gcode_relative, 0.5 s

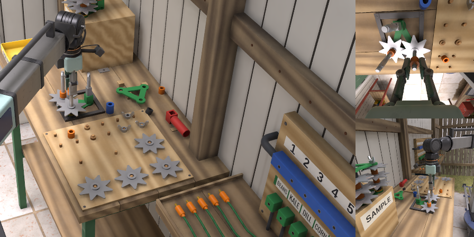R 593 -497 78, 0 0 -100, -100 -1 0, 20. Base. Camera -866 -1 1184, 67 -41 -62, -46 -88 10

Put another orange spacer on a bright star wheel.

G91 G1 X0.0 Y0.0 Z-36.2 A0.0 B0.0 C0.0 S9.3
